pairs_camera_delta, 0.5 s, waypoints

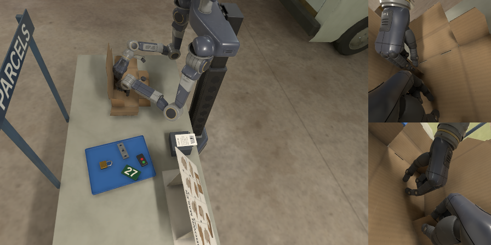R -433 -291 1466, -45 57 69, -23 67 -71, 0, tips 19 43 123, 16 54 125, 6 45 63, -10 43 56, -22 42 51. L -382 -195 1442, -15 59 80, 51 73 -45, 9, tips 16 -28 123, 17 -60 122, 7 -44 70, -10 -40 62, -21 -39 56. Base. Camera 1117, 15 -58 -80

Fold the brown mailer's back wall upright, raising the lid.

R: position x=-1 y=+6 z=+8 rotation rx=+0.5 ry=+1.0 rz=-1.0 thumb thumb_x=+1 thumb_y=+31 thumb_z=-18 index index_x=+8 index_y=-36 index_z=-22 middle middle_x=+0 middle_y=-1 middle_z=+0 ring ring_x=+0 ring_y=+0 ring_z=+0 little little_x=+0 little_y=+0 little_z=+0 | L: position x=-2 y=-1 z=+3 rotation rx=+0.3 ry=+0.1 rz=+0.1 grip=+28 thumb thumb_x=-2 thumb_y=+18 thumb_z=+2 index index_x=-2 index_y=-21 index_z=+3 middle middle_x=+0 middle_y=+0 middle_z=+4 ring ring_x=+0 ring_y=+0 ring_z=+4 little little_x=+0 little_y=+0 little_z=+4 | base forward=-1 left=+0 turn_left=+0.0
